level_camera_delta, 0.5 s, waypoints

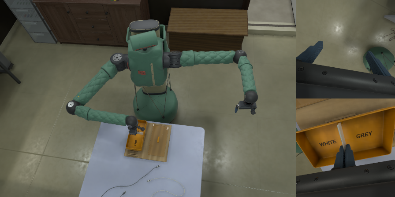R -303 1798 757, 0 100 0, -18 0 -98, 2. L 547 1693 849, 0 100 0, -100 0 3, 110. Base. Camera 1889, -10 85 51, 99 11 0

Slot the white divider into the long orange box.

R500512499501500500498 L500500500500500500500 B500501500
